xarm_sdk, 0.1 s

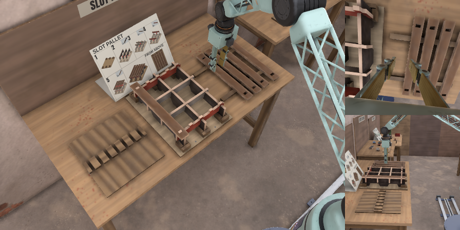R 926 -292 929, 0 1 -100, -2 -100 -1, 49. Base. Camera 185 649 2171, 43 -37 -83, -64 -76 1
arm.set_servo_cartesian([925.5, -292.0, 928.7, -179.2, 0.2, -1.0])
arm.set_gripper_position(238)
base.move(0.0, 0.0, 0.0)

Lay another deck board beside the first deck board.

arm.set_servo_cartesian([925.7, -327.5, 894.7, -179.9, -0.2, -1.0])
base.move(0.0, 0.1, 0.0)
